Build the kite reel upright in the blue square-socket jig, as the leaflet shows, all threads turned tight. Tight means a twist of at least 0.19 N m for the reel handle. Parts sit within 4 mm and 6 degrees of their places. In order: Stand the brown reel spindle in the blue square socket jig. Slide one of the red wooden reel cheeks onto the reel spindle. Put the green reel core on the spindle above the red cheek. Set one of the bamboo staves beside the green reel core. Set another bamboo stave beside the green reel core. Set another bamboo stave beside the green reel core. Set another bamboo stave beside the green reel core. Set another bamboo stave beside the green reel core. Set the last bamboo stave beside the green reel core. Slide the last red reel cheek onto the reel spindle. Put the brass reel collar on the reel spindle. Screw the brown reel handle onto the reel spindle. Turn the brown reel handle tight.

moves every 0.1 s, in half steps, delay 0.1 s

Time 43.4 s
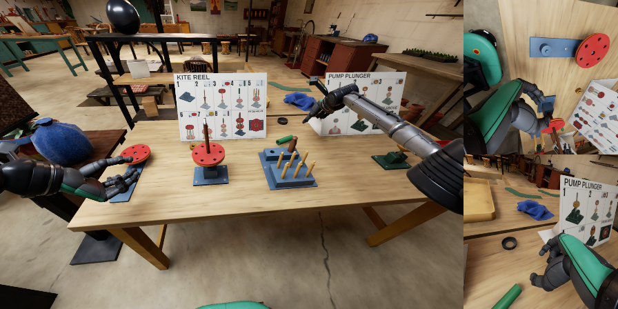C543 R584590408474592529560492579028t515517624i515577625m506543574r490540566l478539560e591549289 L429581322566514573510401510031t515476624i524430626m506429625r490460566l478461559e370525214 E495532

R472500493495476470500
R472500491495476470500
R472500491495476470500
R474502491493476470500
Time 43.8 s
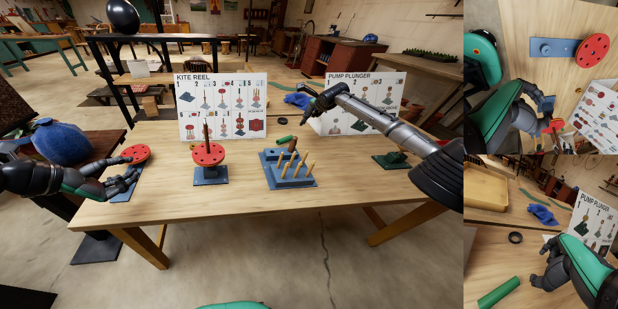C543 R579590406490597523543483588030t515516624i515579625m506543574r490540566l478539560e591548289 L429581322566514573510401510031t515476624i524430626m506429625r490460566l478461559e370525214 E495532

R472500491493476470500
R470500491495476468500
R472502491495476468500
R472502491495476470500e498492504
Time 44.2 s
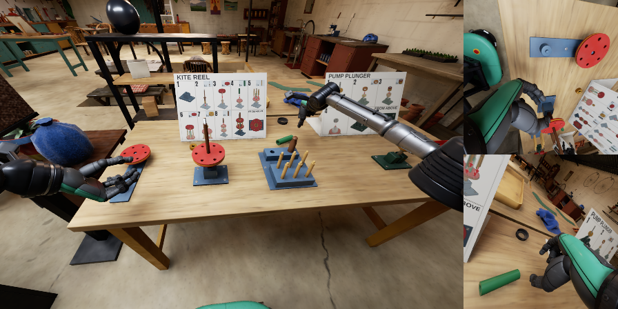C543 R573591404510597520521478595030t515516624i515579625m506543574r490540566l478539560e590547290 L429581322566514573510401510031t515476624i524430626m506429625r490460566l478461559e370525214 E495532

R472502491495476470500e498490502
R472502491495476470500e498490502
R472502489493476470500
R472504489493476470500
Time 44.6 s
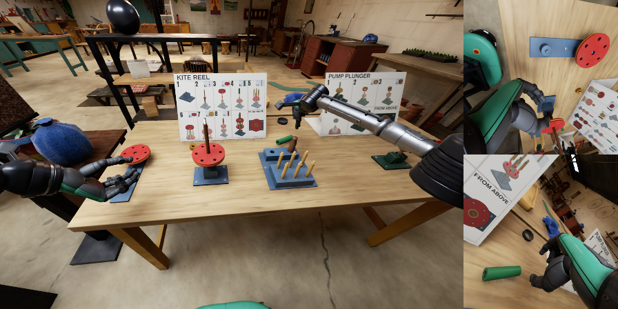C543 R568591402527594520500479598030t515516624i515579625m506543574r490540566l478539560e590546290 L429581322566514573510401510031t515476624i524430626m506429625r490460566l478461559e370525214 E495532

R470502491495474470500
R470504491495474470500
R472502489495476470500
R474504489495478470500
